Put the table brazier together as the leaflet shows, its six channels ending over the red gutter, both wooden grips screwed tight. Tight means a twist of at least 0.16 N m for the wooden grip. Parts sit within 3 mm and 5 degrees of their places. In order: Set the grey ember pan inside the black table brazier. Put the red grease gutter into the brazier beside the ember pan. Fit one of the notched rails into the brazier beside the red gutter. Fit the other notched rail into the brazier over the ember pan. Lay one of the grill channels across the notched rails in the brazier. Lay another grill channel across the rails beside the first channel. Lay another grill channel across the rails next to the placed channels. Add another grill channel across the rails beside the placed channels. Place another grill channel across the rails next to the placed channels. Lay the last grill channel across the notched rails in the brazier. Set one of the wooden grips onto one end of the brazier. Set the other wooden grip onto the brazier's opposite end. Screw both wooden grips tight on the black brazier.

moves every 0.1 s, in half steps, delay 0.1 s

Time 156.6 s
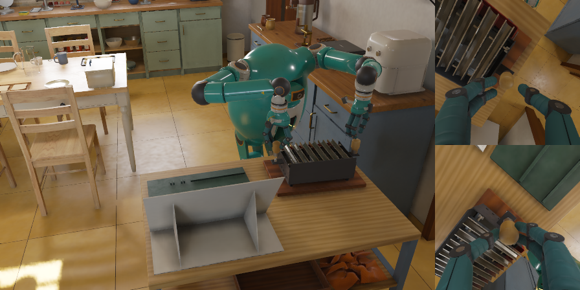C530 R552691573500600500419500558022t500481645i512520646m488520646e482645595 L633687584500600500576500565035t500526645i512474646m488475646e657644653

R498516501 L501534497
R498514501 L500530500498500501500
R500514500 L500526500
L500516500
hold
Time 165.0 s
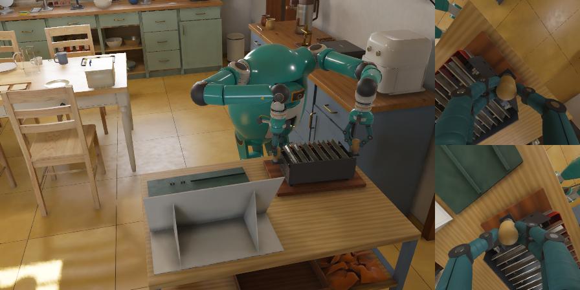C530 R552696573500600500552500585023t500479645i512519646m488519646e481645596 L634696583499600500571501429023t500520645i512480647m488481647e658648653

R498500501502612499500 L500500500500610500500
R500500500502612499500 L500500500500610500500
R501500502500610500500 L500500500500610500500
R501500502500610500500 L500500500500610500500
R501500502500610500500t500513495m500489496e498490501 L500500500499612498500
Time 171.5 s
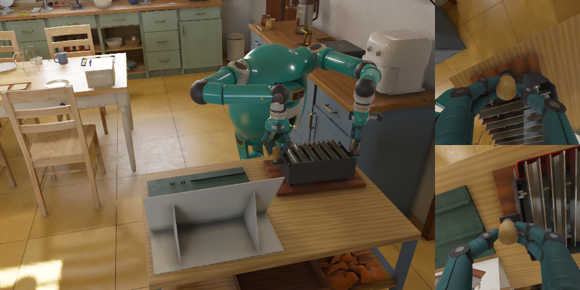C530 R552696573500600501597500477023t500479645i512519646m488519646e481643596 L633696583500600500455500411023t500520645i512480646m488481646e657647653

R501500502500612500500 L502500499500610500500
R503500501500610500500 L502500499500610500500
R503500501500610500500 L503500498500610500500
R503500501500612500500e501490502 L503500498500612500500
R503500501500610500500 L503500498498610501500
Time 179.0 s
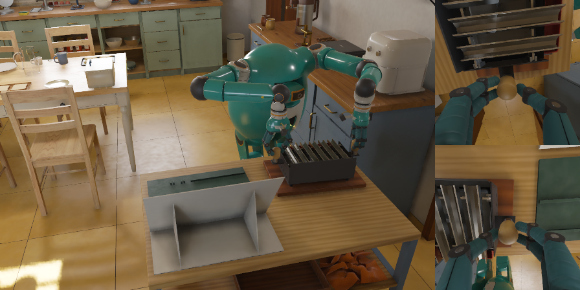C530 R552696573500600500402500479027t500477646i512522647m488521646e481640596 L633696584500600499503501600027t500523646i512478647m488479646e658647654

R500500500500500500500t500498500
R500500500500492500500 L500500500500492500500
R501500502500456500500m500501500 L500500500500456500500m500499500
R501500502500416500500m500501500 L499500498498416501500t500501500e502508499
R500500500500396500500 L497500499498396501500m500499500
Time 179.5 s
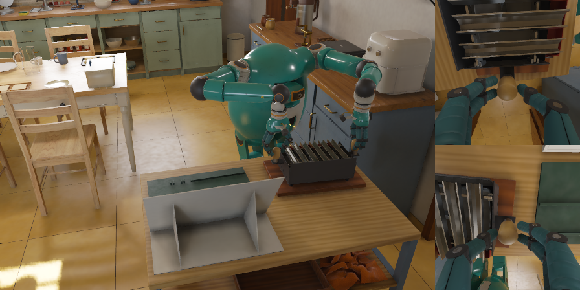C530 R552696573500600500406500466032t500475646i512524647m488523647e481640596 L633697584500600499489501599031t500525646i512476647m488477646e658647654

R497500499500392500500 L498500501500392500500
R498498501500392500500e498498501 L500496500500392500500
R498500501500392500500 L499500498500392500500
R500500500500392500500 L499500498500392500500
R499502498500394500500 L499500498500394500500
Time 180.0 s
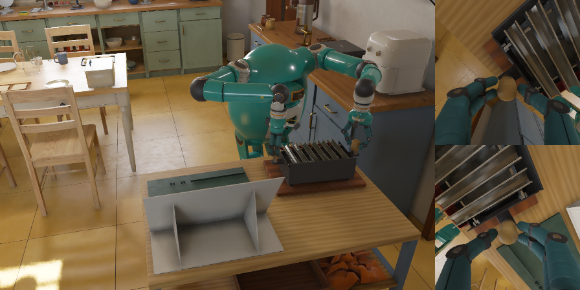C530 R552696573500600500478500402032t500475646i512524647m488524647e481641596 L633696583500600499410501544033t500526646i512476647m488476646e658648653

R499500498500392500500 L500500500500392500500
R500500500500392500500 L500500500500392500500
R500500500500392500500e500500500 L502500499498392501500
R500500500500392500500 L501500497498392501500
R500500500500392500500 L502500499500392500500
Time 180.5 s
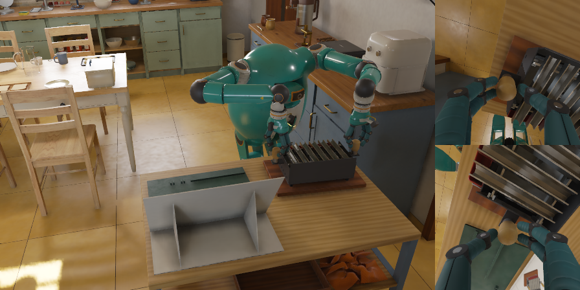C530 R552696573500600500571500430032t500475646i512524647m488524647e481642596 L633696583500600500415500447033t500526646i512476647m488476646e658647653

R500500500500394500500 L500500500500394500500
R499500498500392500500 L500500500500392500500
R501500497500392500500e500500500 L502500499500392500500
R502500499500392500500 L500500500500392500500e499508498
R500498500500394500500 L501500502500394500500
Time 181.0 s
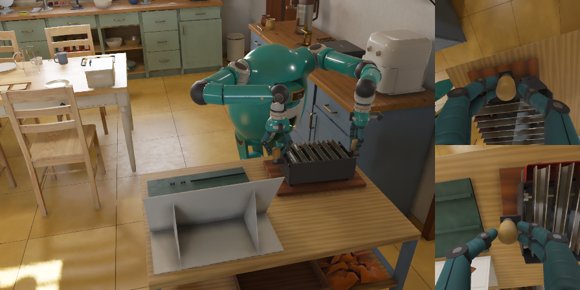C530 R552696573500600501594500533032t500475646i512524647m488524647e481643596 L633696583500600500510500401033t500526646i512476647m488476646e657648653

R500502500500392500500 L501502502500392500500
R502500499500392500500 L502496499500392500500
R500500500500394500500 L500498500500394500500
R500500500500394500500e498500501 L501500502500394500500
R502500499500392500500 L501500502500392500500
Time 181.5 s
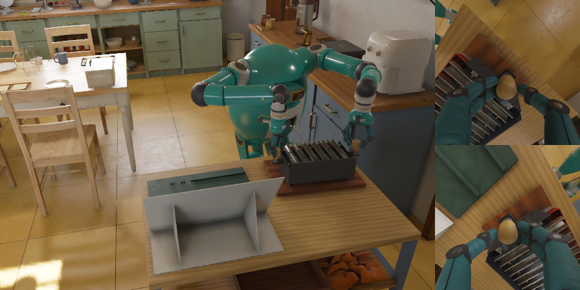C530 R552696573500600501532499595032t500475646i512524647m488524647e481645595 L633696583500600500585500447033t500526646i512476647m488476646e657648653

R502498499500392500500t500505500i500496500m500496500 L500500500498390501500t500495500i500504500m500504500
R501502502500392500500t500506500i500495500m500495500 L500502500498392501500i500505500
R500500500499398498500t500506500i500495500m500495500 L500500500500400500500t500495500i500505500m500504500
R500500500500434500500t500501499i500498500m500495500e498496501 L498498501501436502500t500500499i500502500m500504500
R500500500500474500500t500506498i500496499m500496499 L498498501500474500500t500500499i500500499m500504500
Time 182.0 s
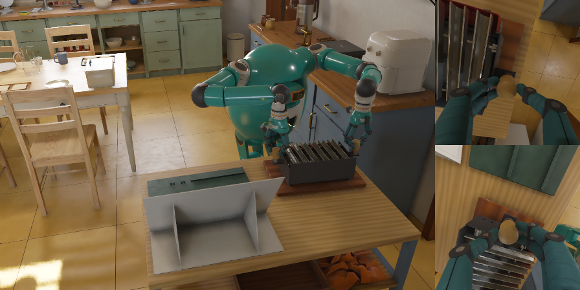C530 R552696573500600500438499578025t500478646i512521647m488521647e482647595 L634696583500600499591501542026t500522646i512479647m488479646e658649653

R500500500500496500500t500517493i500488496m500489496 L500500500500496500500m500504500
R500500500500510500500t500525489i500482493m500483493 L500500500500510500500t500494499i500504499m500503499
R500500500500548500500t500520492i500486495m500486495 L500500500500548500500t500484495i500512497m500510497
R497500499500588500500t500520492i500485495m500486495 L500500500500588500500t500480492i500516495m500513495
R497500499500606500500 L500500500500606500500m500513495
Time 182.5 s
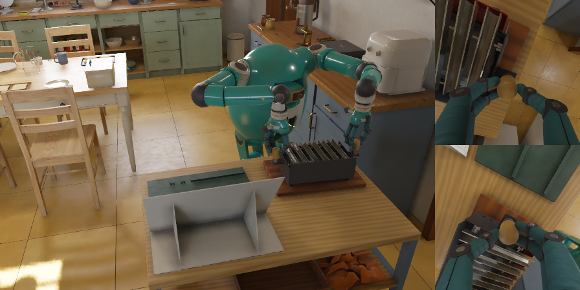C530 R552696572500600501449499586022t500480645i512520646m488519646e482646595 L634696583499600499596501530023t500521645i512480646m488482646e658649653

R498500501500608500500t500522491i500484494m500484494 L499500498500608500500t500481493m500514495
R498500501500610500500t500524489i500482493m500482493 L499500498500608500500t500481492i500516494m500515494
R498500501500610500500t500526488i500481493m500481493e499490503 L500500500499608498500t500478491i500518494m500517494
R499500503500608500500t500527487i500480492m500481492 L500500500499610498500t500476489i500520492m500519492e497504499
R499500503500608500500 L500500500500610500500t500477490i500519493m500518493
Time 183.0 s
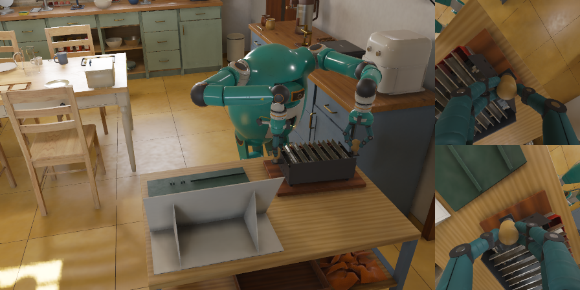C530 R552696572500600500547500588022t500480645i512519646m488519646e481644596 L633696583500600500575500434022t500520645i512481646m488482646e657648653

R499498503500610500500 L500500500500608500500
R501498502500608500500 L500500500499608498500t500475489i500521492m500520492
R501500502502608499500e498494501 L502500499499610498500
R501498502502608499500 L502500499500608500500
R501498502500610500500 L502500499500608500500
